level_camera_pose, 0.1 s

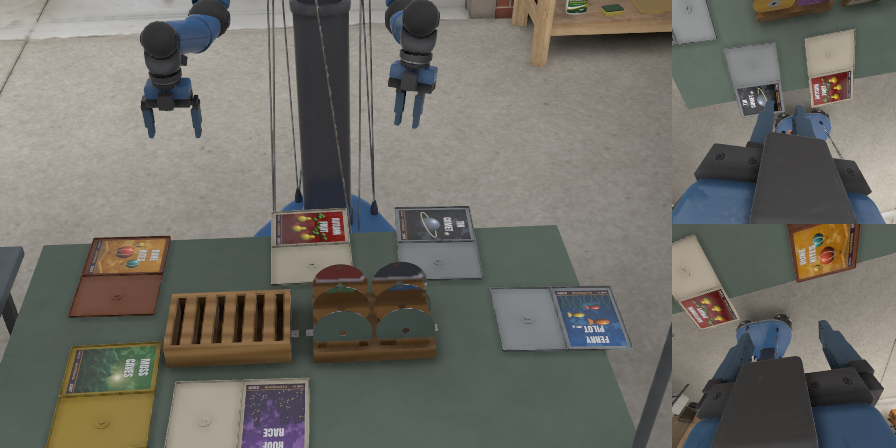R -384 1006 1598, 0 100 0, -100 0 3, 94. L 134 972 1568, -11 97 -23, -95 -4 31, 28. Base. Camera 1303, -1 63 78, 100 2 0
R404752650500600500400500503094 L534743642489597477405496531028 B500500500

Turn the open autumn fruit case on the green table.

R404752649500600500400500503094 L534743642488597477405496531028 B512512483
